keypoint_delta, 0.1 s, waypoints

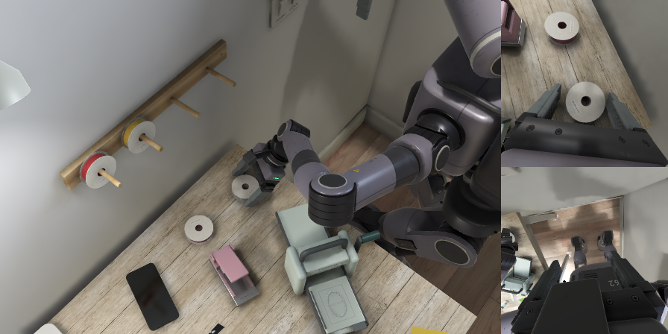R 296 964 1053, 0 100 0, 65 0 76, 94. L -8 1296 744, -55 81 -19, -33 -1 94, 84. Camera 2071, 0 85 53, 100 -1 0

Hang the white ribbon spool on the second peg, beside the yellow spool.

R500499500 L501500499501499497495501508
